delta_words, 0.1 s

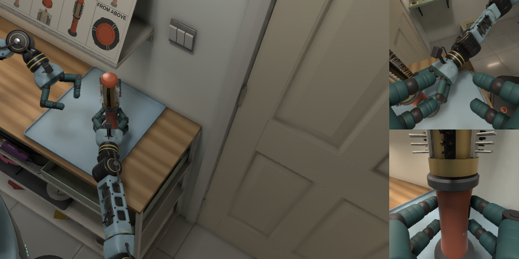R -125 1116 814, -6 10 99, 100 0 6, 34, tips 18 -25 130, 19 25 130, -19 24 130, -19 -24 130. L -227 993 750, 67 51 -53, -69 18 -70, 39, tips 19 28 112, 19 -28 112, -19 -28 112, -19 28 112. Base. Camera 1213, 11 81 57, 99 -13 0

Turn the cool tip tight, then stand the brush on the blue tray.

R left 1 down 5 tipaway 0 close 15t500532485i500454472m502455472r502545471 L right 0 tipaway 0 close 1t500501501i500500500m500500500r500501500 B500500500
